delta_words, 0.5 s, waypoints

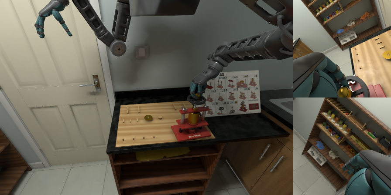R -426 64 694, 0 100 0, -94 0 -34, 96, tips 15 -12 123, 21 106 124, 4 106 125, -13 107 122. L 247 340 586, 1 100 0, 93 -1 38, 18, tips 14 -30 124, 24 -62 125, 5 -63 125, -10 -43 56. Base. Camera 1465, -1 51 86, 100 2 0

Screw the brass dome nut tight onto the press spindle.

R right 0 L right 0 cw 67 close 14t501485496i499509497m501507498 B500500500
